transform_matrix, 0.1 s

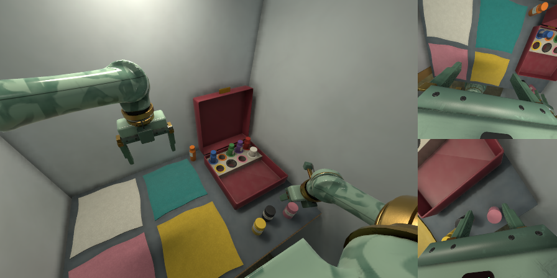R 256 -465 111, 32 -12 -94, -36 -93 -1, 64. L 474 -27 355, 0 0 -100, 0 -100 0, 110. Camera 109 -36 697, 68 -32 -66, -43 -90 0
right matrix: 0.877 -0.357 0.322 0.256 -0.337 -0.934 -0.117 -0.465 0.343 -0.006 -0.939 0.111; gripper: 0.064
left matrix: 1.000 0.000 -0.001 0.474 0.000 -1.000 0.000 -0.027 -0.001 0.000 -1.000 0.355; gripper: 0.110

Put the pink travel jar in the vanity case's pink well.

right matrix: 0.877 -0.358 0.320 0.240 -0.338 -0.934 -0.118 -0.469 0.341 -0.005 -0.940 0.099
left matrix: 1.000 0.000 0.000 0.474 0.000 -1.000 0.000 -0.027 0.000 0.000 -1.000 0.355
